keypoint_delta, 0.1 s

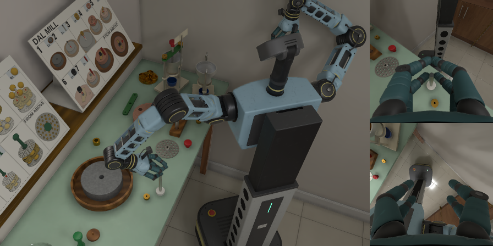R 485 965 1392, 0 100 0, 93 0 36, 65, tips 19 -41 131, 19 41 131, -19 40 131, -19 -41 131. L -38 1211 869, 78 58 23, 29 0 -96, 0, tips 19 7 131, 19 -6 131, -19 -11 131, -19 13 131. Base. Camera 1386, 3 73 68, 100 -4 0

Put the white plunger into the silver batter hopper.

R500500500496500499504500502t500500500i500500500m500500500r500501500 L500486501500500498501500498t500496497i500508496m500512496r500489496 B500500500
